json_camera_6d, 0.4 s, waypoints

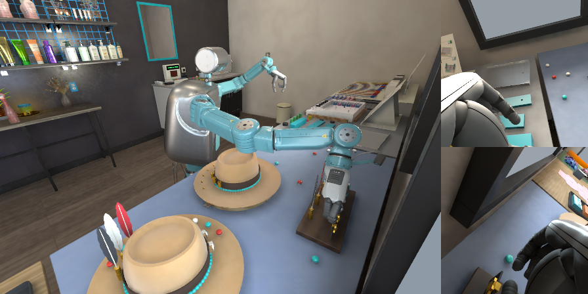R 314 194 546, 14 91 38, -66 37 -65, 7, tips 18 31 106, 18 63 108, 6 43 75. L 386 -375 1311, -10 99 4, -92 -11 37, 20, tips 15 -22 124, 15 -71 126, 6 -43 74. Base. Camera 1320, -6 -90 -44
{"right": {"position": [0.314, 0.194, 0.546], "rotation": [0.737, 0.157, -0.657, -0.660, 0.373, -0.652], "gripper": 0.007, "thumb": [0.018, 0.031, 0.106], "index": [0.018, 0.063, 0.108], "middle": [0.006, 0.043, 0.075]}, "left": {"position": [0.386, -0.375, 1.311], "rotation": [-0.374, 0.002, -0.927, -0.921, -0.114, 0.372], "gripper": 0.020, "thumb": [0.015, -0.022, 0.124], "index": [0.015, -0.071, 0.126], "middle": [0.006, -0.043, 0.074]}, "base": [0.000, 0.000, 0.000]}

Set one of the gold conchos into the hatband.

{"right": {"position": [0.316, 0.226, 0.561], "rotation": [0.733, 0.152, -0.663, -0.666, 0.361, -0.653], "gripper": 0.008, "thumb": [0.018, 0.031, 0.106], "index": [0.018, 0.063, 0.108], "middle": [0.006, 0.043, 0.074]}, "left": {"position": [0.386, -0.375, 1.311], "rotation": [-0.374, 0.002, -0.927, -0.921, -0.114, 0.372], "gripper": 0.020, "thumb": [0.015, -0.022, 0.125], "index": [0.015, -0.071, 0.126], "middle": [0.006, -0.043, 0.074]}, "base": [0.000, 0.000, 0.000]}
